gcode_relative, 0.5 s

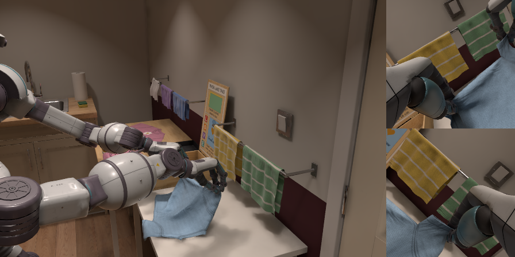R 907 -183 973, 45 10 -89, 78 44 44, 0, tips 16 51 153, 27 65 155, 6 67 155. L 803 45 942, 46 -6 -89, -89 2 -46, 0, tips 21 -49 154, 29 -67 156, 6 -63 154. Base. Camera 693 -1214 1543, 12 94 -31, 99 -13 -1

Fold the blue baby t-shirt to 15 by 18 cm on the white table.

T1 G91 G1 X0.0 Y0.0 Z0.0 A0.5 B-0.2 C0.0 S0.0
T2 G91 G1 X0.6 Y0.2 Z-0.1
